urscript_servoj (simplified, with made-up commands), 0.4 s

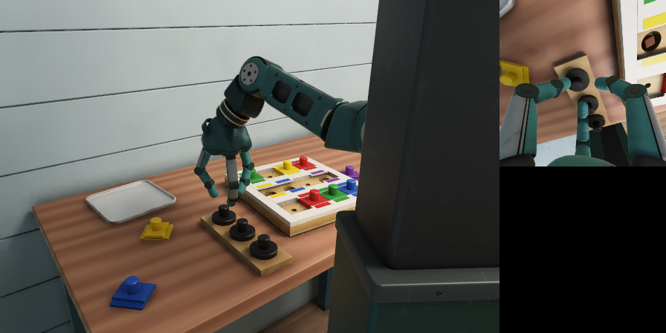R joints -39 -5 111 21 -72 146, 309 231 75, 0 -1 -100, -32 -95 1, 43, tips 0 -30 152, 26 15 153, -26 15 152. Torso joints 799. Base. Camera -386 212 411, 93 -3 -37, -4 -100 0
servoj([-0.6760, -0.0939, 1.9303, 0.3697, -1.2489, 2.5551])
rq_move(181)
set_thumb([0.000, -0.030, 0.152])
set_index([0.026, 0.015, 0.153])
set_middle([-0.026, 0.015, 0.152])
set_torso([0.799])
set_base([0.000, 0.000, 0.0000])

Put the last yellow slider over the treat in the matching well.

servoj([-0.8564, 0.0692, 1.7121, 0.4423, -1.2460, 2.4197])
rq_move(180)
set_index([0.025, 0.014, 0.152])
set_base([0.000, 0.000, -0.0003])
